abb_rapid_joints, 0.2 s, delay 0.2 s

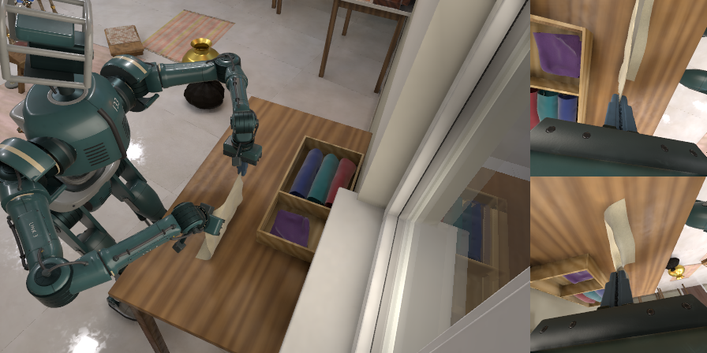R joints 86 38 -87 99 104 -63 -33, 468 -40 178, 0 54 -84, -100 0 1, 2. L joints 94 39 -89 99 94 -94 149, 471 163 200, 0 0 -100, -100 1 0, 2. Torso joints 373. Base. Camera 793 -562 1102, -21 62 -76, 92 38 6
T_ROB_R: MoveAbsJ [85.6,38.2,-86.9,99.1,104.4,-62.6,-33.4], vmax, fine, tool0;
T_ROB_R: g_MoveTo 2.1;
T_ROB_L: MoveAbsJ [94.4,39.4,-88.6,98.7,93.9,-93.7,148.9], vmax, fine, tool0;
T_ROB_L: g_MoveTo 1.9;
Set_torso [372.6];
Set_base [0.0,0.0,0.0];

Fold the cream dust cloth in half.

T_ROB_R: MoveAbsJ [83.0,36.0,-87.5,93.5,103.9,-61.6,-37.6], vmax, fine, tool0;
T_ROB_R: g_MoveTo 3.1;
T_ROB_L: MoveAbsJ [92.3,37.3,-90.3,93.8,91.7,-91.0,146.0], vmax, fine, tool0;
T_ROB_L: g_MoveTo 2.9;
Set_torso [376.3];
Set_base [0.2,0.0,0.0];
